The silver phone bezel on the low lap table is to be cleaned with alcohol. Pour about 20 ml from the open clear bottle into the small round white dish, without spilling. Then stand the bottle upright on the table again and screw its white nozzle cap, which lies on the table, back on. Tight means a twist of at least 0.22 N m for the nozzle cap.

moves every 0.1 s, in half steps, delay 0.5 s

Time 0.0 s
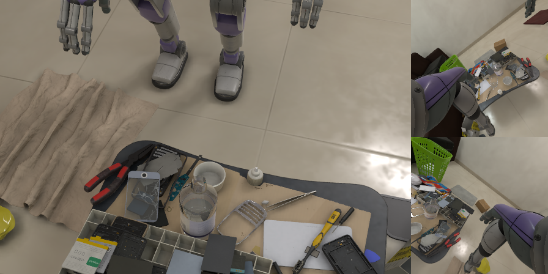C549 R456664461500600500474500403096t515488623i521606624m504606625r487607622e403580515 L552663481500600500526500597096t515512623i521394624m504394625r487393622e585642568

hold
R500504500 L500504500
R500514500e492528503 L500514500e511506500
R500528500e488552504 L500526500e519514497
R499540502e484568502 L500538500e522524494
R500546500e485574500 L501548498502500501500e533522494
R500556500e487578499 L501564498504500500500e528524494
R501554498500500500500e490572498 L500570500505500498500e512532496
R500548500e491566496 L500564500505500498500e501540498
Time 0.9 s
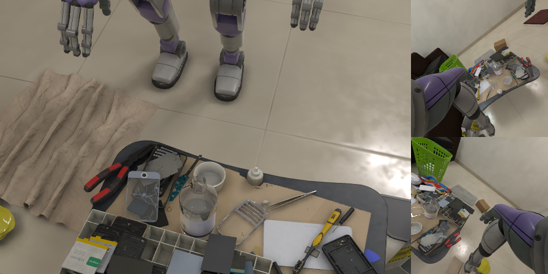C549 R456668461500600501474501403096t515488623i521606624m504606625r487607622e402586516 L552666481500600500526500597096t515512623i521394624m504394625r487393622e587643568

R501540498e491558496 L500556500504500500500e499540497
R500540500e491556496 L500552500504500500500e500540496
R500540500e491558496 L500554500e500542496
R500538500e491558496 L501552498503500499500e500542496
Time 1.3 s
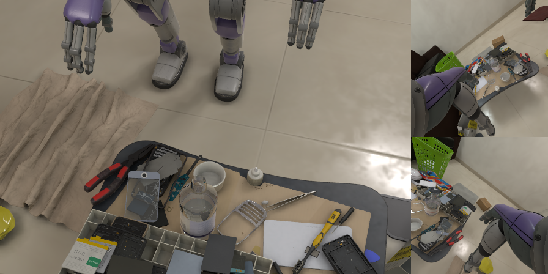C549 R456677461500600501474501403096t515488623i521606624m504606625r487607622e399598516 L552677481500600502526497597096t515512623i521394624m504394625r487393622e591647567

R500542500e491560494 L501554498504500500500e499542493
R500542500e493556495 L499550497504500500500e499542493
R500540500e493556495 L499548497503500499500e499540493
R500536500e493554497 L499544497503500499500e500538494
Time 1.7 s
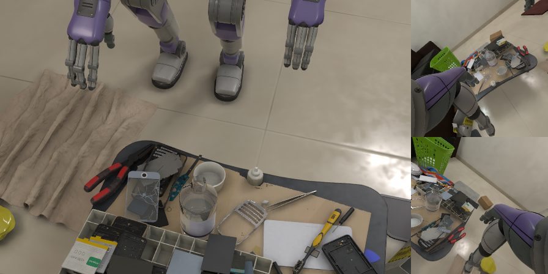C549 R456686461500600501474501403096t515488623i521606624m504606625r487607622e398611515 L552689481501600506526494596096t515512623i521394624m504394625r487393622e591656567

R498538499e494552498 L499542497e500536494
R500540500e494554498 L499540497e498536495
R500540500e496554500 L500536496501500498500e498534495
R500538500e497552501 L500530496e499532493
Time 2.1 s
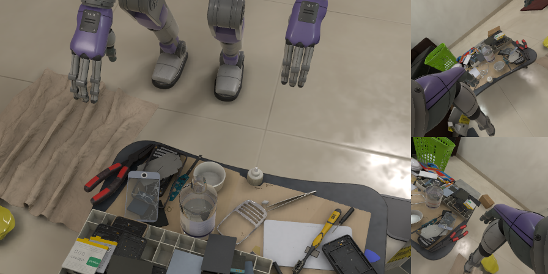C549 R456695461500600501474501403096t515488623i521606624m504606625r487607622e396624514 L552701481502600509526491596096t515512623i521394624m504394625r487393622e591664565

R500534500e497548503 L500522496e501528492
R500524500e498538504 L499514497e502522494
R499516502e500528506
R500506500e500514504 L500502500
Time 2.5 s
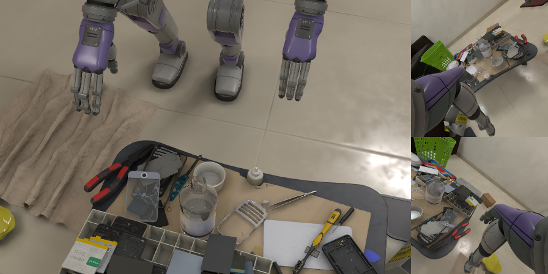C549 R456704461500600501474501403096t515488623i521606624m504606625r487607622e394638513 L552710480503599510525490596096t515512623i521394624m504394625r487393622e591674564

hold
hold
L498500499499500502500
L498502495498498504500
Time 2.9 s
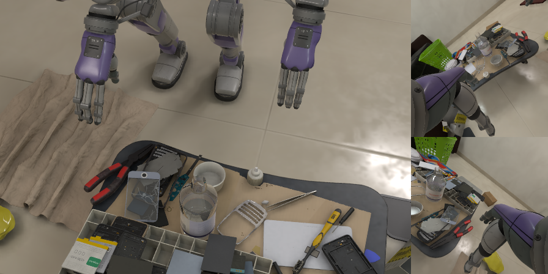C549 R456710461500600501474501403096t515488623i521606624m504606625r487607622e394645514 L552714480503599510525490596096t515512623i521394624m504394625r487393622e591678563

L497504490500494506500
L495504481497490512500
L491504470495486517500
L487506462493482523500
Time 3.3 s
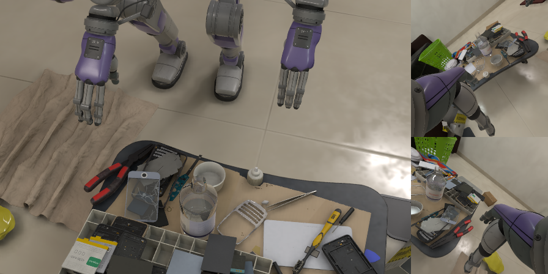C549 R456710461500600501474501403096t515488623i521606624m504606625r487607622e394647514 L552714479502600510526490596096t515512623i521394624m504394625r487393622e591679563

L487508458491478527500
L485510457491476529500
L484510455491476529500
L482510454491476529500
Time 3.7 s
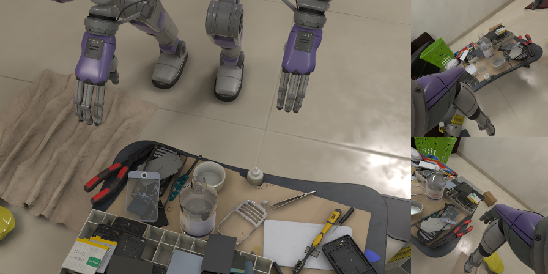C549 R456710461500600501474501403096t515488623i521606624m504606625r487607622e394647514 L550714476494599508520494598096t515512623i521394624m504394625r487393622e588681562

L484510455492476529500
L484510455492476529500
L484510455491476529500
L481512456491476529500
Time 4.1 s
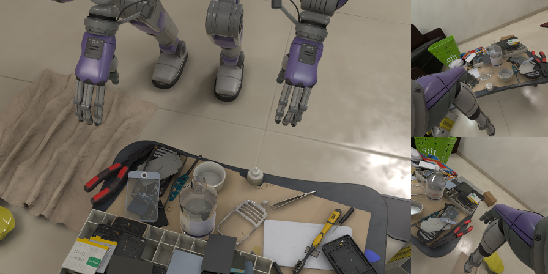C549 R456710461500600501474501403096t515488623i521606624m504606625r487607622e394647514 L546716466473596499504502600096t515512623i521394624m504394625r487393622e580687561

L482512454491474529500e474512489
L482510454491476529500e493506486
L481512456491476529500e497504486
L481512456491476529500e492506484
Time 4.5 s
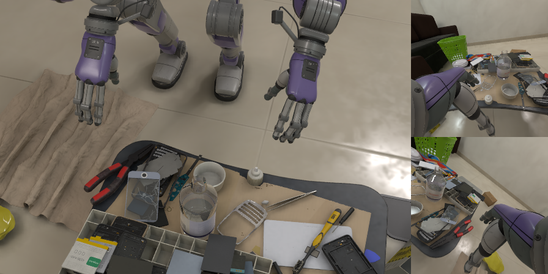C549 R456710461500600501474501403096t515488623i521606624m504606625r487607622e394647514 L542718456454588488485506599096t515512623i521394624m504394625r487393622e570692559

L481512456491474529500e488508482
L483512456491476529500e477510482
L482512458491478527500e469512481
L485510464493480523500e469512481
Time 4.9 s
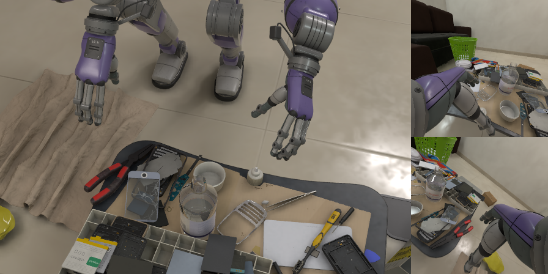C549 R456710461500600501474501403096t515488623i521606624m504606625r487607622e394647514 L537720446440575473467507594096t515512623i521394624m504394625r487393622e567694556

L485508468494482521500e472510484
L489506478496488516500e481506488
R500500500 L495504487499492508500e490502492
L496502494498496504500e495502496
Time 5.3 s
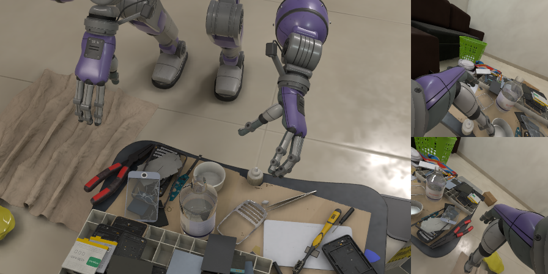C549 R456710461500600501474501403096t515488623i521606624m504606625r487607622e394647514 L533722437432562460452504587096t515512623i521394624m504394625r487393622e564696553

hold
hold
hold
hold
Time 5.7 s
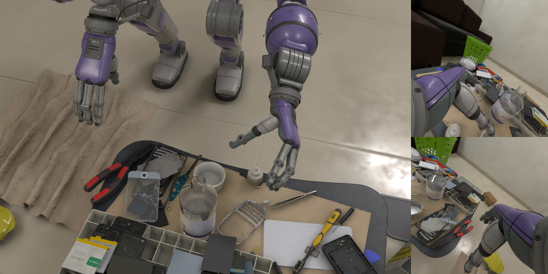C549 R456710461500600501474501403096t515488623i521606624m504606625r487607622e394647514 L531723430430550450441500581096t515512623i521394624m504394625r487393622e559698549

L503500499e526494495
Le549488492
Le557484488
Le555484488
Le554482485
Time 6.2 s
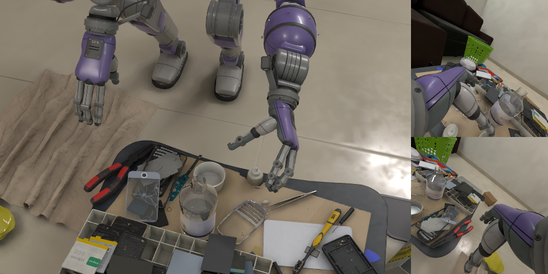C549 R456710461500600501474501403096t515488623i521606624m504606625r487607622e394647514 L530723430430550449441500581096t515512623i521394624m504394625r487393622e558698549

Le548482483
Le549480481
Le548478478
L498500499t500498501i500502501m500503500r500503500e542478476
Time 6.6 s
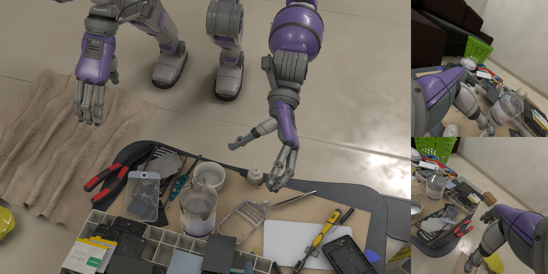C549 R456710461500600501474501403096t515488623i521606624m504606625r487607622e394647514 L530723430430550449441500581096t515512623i521394624m504394625r487393622e569695547

L490504494t500496501i500505501m500505500r500505500e520490478
L480510485t500496501m500505500r500505500
L464518472t500495501i500505500m500505500r500505500
L449526462t500492502i500503501m500501500
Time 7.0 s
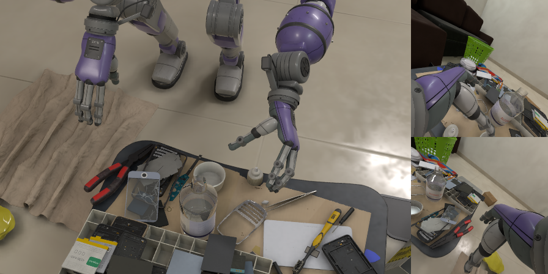C549 R456710461500600501474501403096t515488623i521606624m504606625r487607622e394647514 L531723430430550449441500581096t515512623i521394624m504394625r487393622e579691543

L437532453t500479502i500510502m500505500
L434534449501500498500t500496500i500503500m500502500
L435528452t500489501i500508501m500505500
L443522460t500511498i500495499m500499500
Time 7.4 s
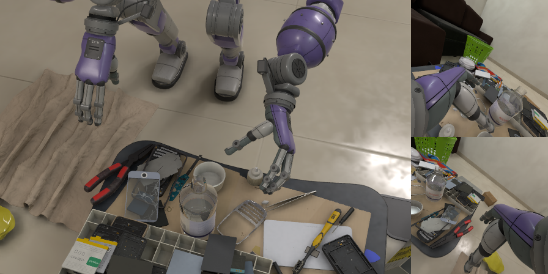C549 R456710461500600501474501403096t515488623i521606624m504606625r487607622e394647514 L526725427430550449441500581093t515507624i521400625m504399625r488399622e578691538

L453514466i500495499
L464510472
L477504482
L487502490
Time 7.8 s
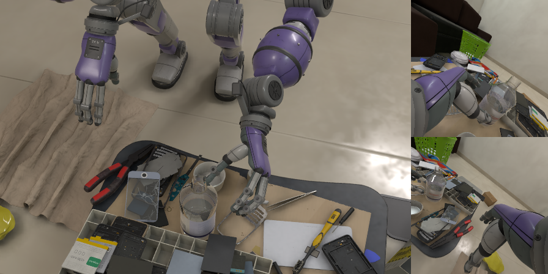C549 R456710461500600501474501403096t515488623i521606624m504606625r487607622e394647514 L513732417430550449441500581076t515496626i521407626m504403625r488401622e563696528

L493500495
Le502498494
hold
hold
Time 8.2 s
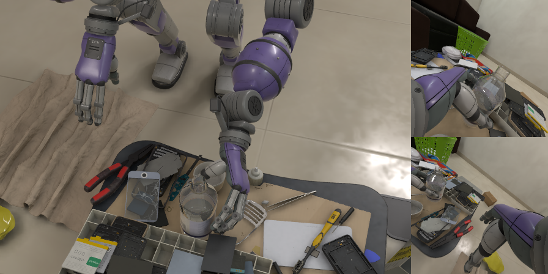C549 R456710461500600501474501403096t515488623i521606624m504606625r487607622e394647514 L504734411430550449441500581087t515504624i521402625m504402625r488401622e554697522

Lt500497500i500503500m500503500r500503500
Lt500495500i500505500m500505500r500505500
Lt500495500i500505500m500505500r500505500
Lt500495500i500505500m500505500r500505500
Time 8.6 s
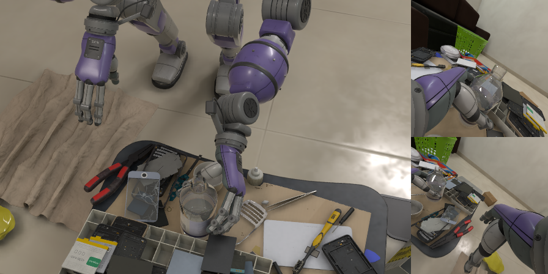C549 R456710461500600501474501403096t515488623i521606624m504606625r487607622e394647514 L504734410430550449441500581087t515504624i521402625m504402625r488401622e553697521

Lt500495500i500505500m500505500r500505500
Lt500495500i500505500m500505500r500505500
Lt500495500i500505500m500505500r500505500
Lt500495500i500505500m500505500r500505500
Lt499500500i500505500m499500500r500505500
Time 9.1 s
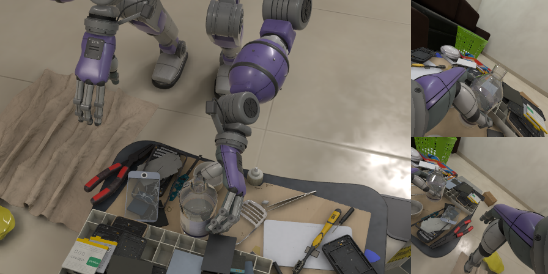C549 R456710461500600501474501403096t515488623i521606624m504606625r487607622e394647514 L504734410430550449441500581077t515499624i521407625m504407625r488406622e553697521

Lt500493500m500502500r500505500
Lt501478499i500510500m500506500
Lt502464495i500517499m500510499r500504500
Lt502463493i499519498m500510498r500505500
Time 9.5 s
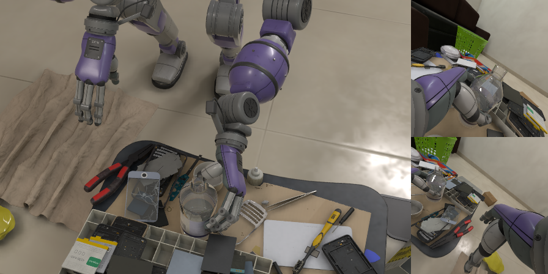C549 R456710461500600501474501403096t515488623i521606624m504606625r487607622e394647514 L504734410430550449441500581067t515494624i521413625m504411625r488412622e553697521

Lt502463492i499522497m500513498r500506500
hold
Li500522497r501506499
Lt501466492r501506499
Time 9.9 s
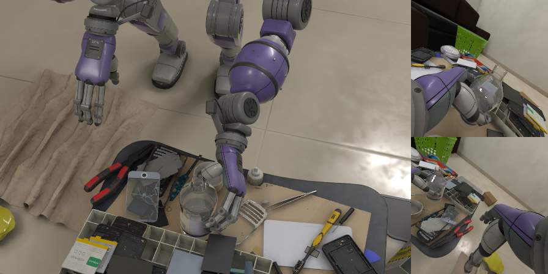C549 R456710461500600501474501403096t515488623i521606624m504606625r487607622e394647514 L504734410430550449441500581063t516492625i521415625m504413626r488415622e553697522

hold
L500496500
L502490501501500498500
L504480500500502496500
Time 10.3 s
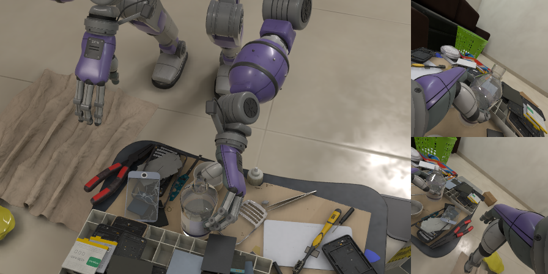C549 R456710461500600501474501403096t515488623i521606624m504606625r487607622e394647514 L504734410430550449441500581059t516488625i521416625m503414625r487416622e553697522

L506472500497506492500
L510468502495512485500
L511468505495516481500
L515468506493520475500
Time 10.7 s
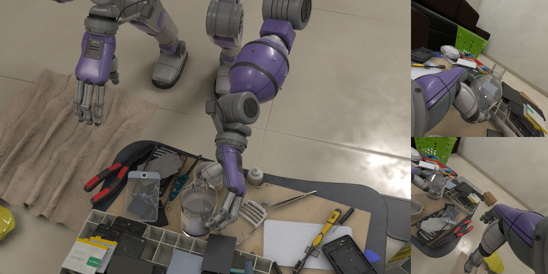C549 R456710461500600501474501403096t515488623i521606624m504606625r487607622e394647514 L504734411430550449441500581059t516489624i521416625m504414625r488417621e554697522

L517472507492522473500t500466492m501512498r500506500
L519476506492524471500
L519480506492524471500
L519486508493524469500e559460472
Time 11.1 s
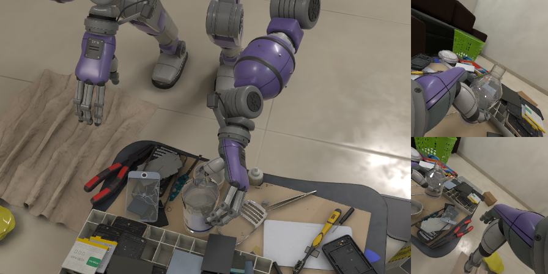C549 R456710461500600501474501403096t515488623i521606624m504606625r487607622e394647514 L505729411432555452446507584059t516489624i521416625m504414625r488417621e562695519

L517488507492522471500e553458472
L519490506491522470500
L519494508492524471500
L519498508493524469500
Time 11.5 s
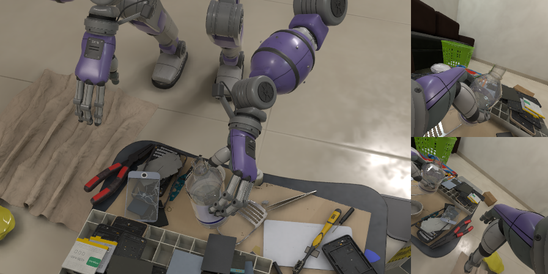C549 R456710461500600501474501403096t515488623i521606624m504606625r487607622e394647514 L509724413437566459463521590059t516489624i521416625m504414625r487417622e575688515

L517500507492522471500
L516504509492524471500
L516508509492524471500
L517510507491524470500
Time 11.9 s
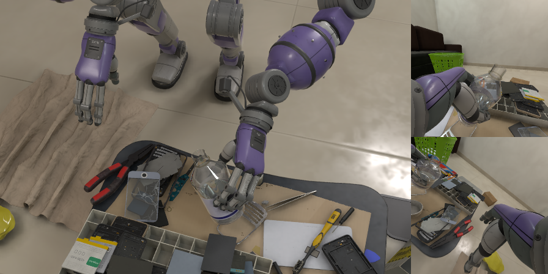C549 R456710461500600501474501403096t515488623i521606624m504606625r487607622e394647514 L513722414445575463481531593059t515489624i521416625m504414625r487417622e583682510

L517514507492522471500
L517514507494520472500
L516512509493520474500
L514514508493520474500
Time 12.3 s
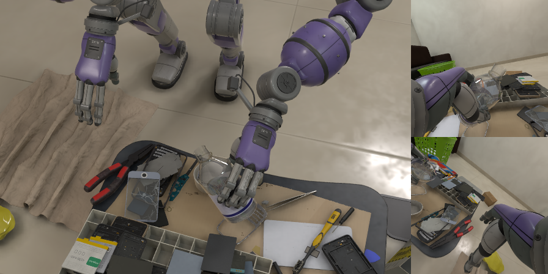C549 R456710461500600501474501403096t515488623i521606624m504606625r487607622e394647514 L517723416458585468508539592059t516489624i521417625m504414625r487417622e591672505

L512514507495518476500
L510512506494516478500
L513512505495516481500
L511512505494514483500
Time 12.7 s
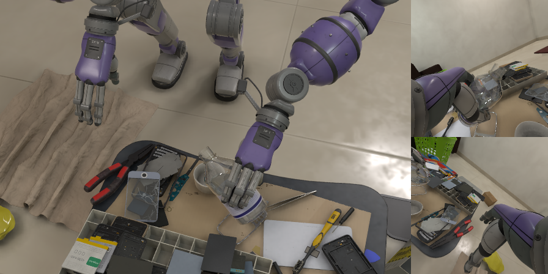C549 R456710461500600501474501403096t515488623i521606624m504606625r487607622e394647514 L521726417470590468528540587059t516489624i521417625m504415625r487417622e593668503

L509510504494514483500
L508508507496512483500
L507506505497510486500
L505506504499506491500t502461490i499524496m500515497r500505499
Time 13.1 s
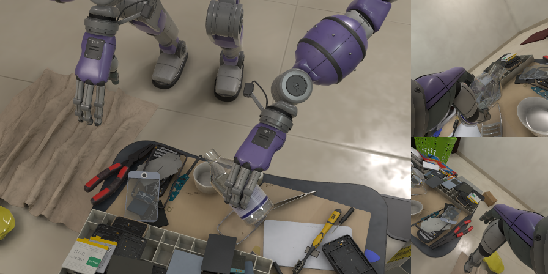C549 R456710461500600501474501403096t515488623i521606624m504606625r487607622e394647514 L524729419483593467548537579059t516489624i521417625m504415625r487417622e595663500

L502502501500504496500
L500500500
hold
hold
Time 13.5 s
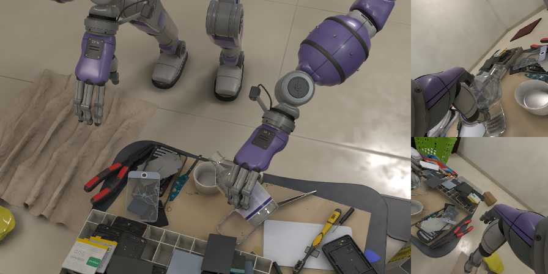C549 R456710461500600501474501403096t515488623i521606624m504606625r487607622e394647514 L527732420491593465560534573059t516489624i521417625m504415625r487417622e596661498

L500498500498500499500
hold
hold
hold
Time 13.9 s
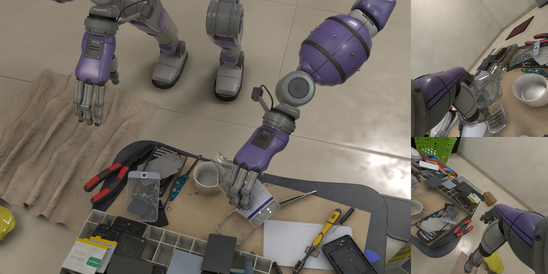C549 R456710461500600501474501403096t515488623i521606624m504606625r487607622e394647514 L527733420493593464563532571058t516489624i520417625m503415625r487417621e596661498

hold
hold
hold
hold
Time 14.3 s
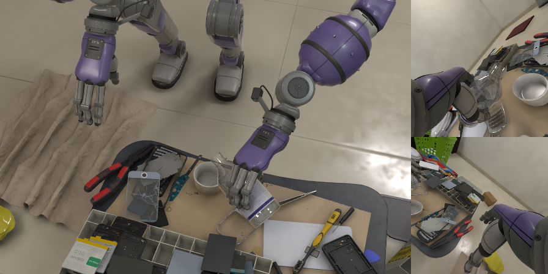C549 R456710461500600501474501403096t515488623i521606624m504606625r487607622e394647514 L527732420493593464563532571058t516489624i520417625m503415625r487417621e596661498

hold
hold
hold
hold
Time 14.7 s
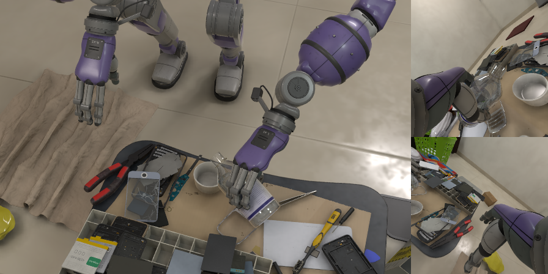C549 R456710461500600501474501403096t515488623i521606624m504606625r487607622e394647514 L527732420493593464563532571058t516489624i520417625m503415625r487417621e596661498

hold
hold
hold
hold
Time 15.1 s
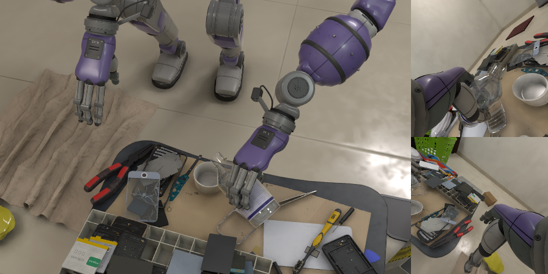C549 R456710461500600501474501403096t515488623i521606624m504606625r487607622e394647514 L527732420493593464563532571058t516489624i520417625m503415625r487417621e596661498

hold
hold
hold
hold
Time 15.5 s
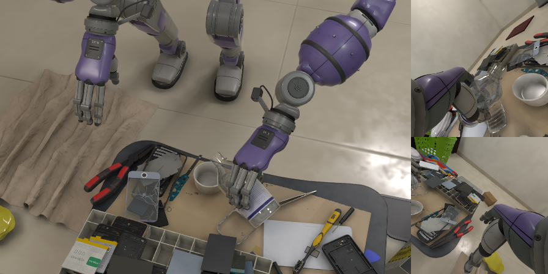C549 R456710461500600501474501403096t515488623i521606624m504606625r487607622e394647514 L527732420493593464563532571058t516489624i520417625m503415625r487417621e596661498

hold
L500502500500502500500
L502504501498502499500
L502504501496502498500
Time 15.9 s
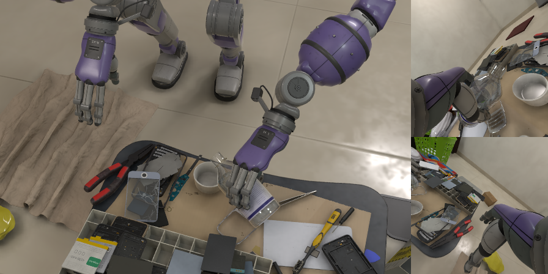C549 R456710461500600501474501403096t515488623i521606624m504606625r487607622e394647514 L527732420493593464563532571058t516489624i520417625m503415625r487417621e596661498

L500506500495500496500
L500506500494500493500
L500508500492500493500
L500506500492500493500
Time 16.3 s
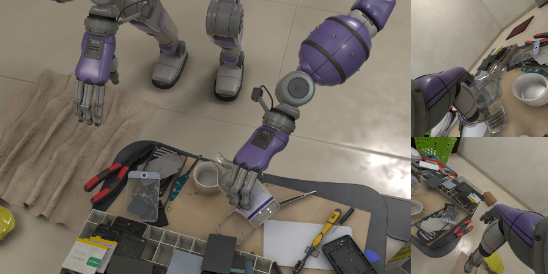C549 R456710461500600501474501403096t515488623i521606624m504606625r487607622e394647514 L527733420493593464563532570058t516489624i520417625m503415625r487417621e596661498

L500508500492500493500e494512504
L500508500490500492500e493514506
L500510500490500492500e493516508
L499508502490500492500e492518510
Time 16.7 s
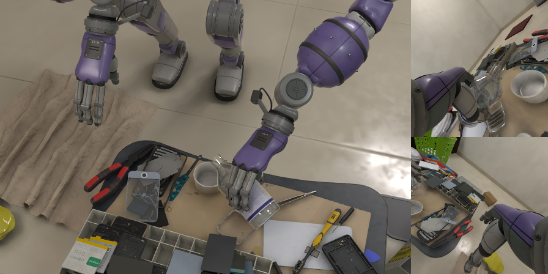C549 R456710461500600501474501403096t515488623i521606624m504606625r487607622e394647514 L528734420496592460565533569058t516489624i520417625m503415625r487417621e595664500

L499506502490500492500e493514508
L499506502492500493500
L500504500492500493500
L497502501493500495500
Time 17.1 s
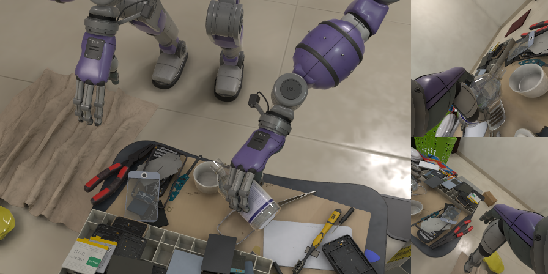C549 R456710461500600501474501403096t515488623i521606624m504606625r487607622e394647514 L528736420501589454567533567058t516489624i520417625m503415625r487417621e594667501

L499500502493500495500
L500496500
L500496500497500497500
hold
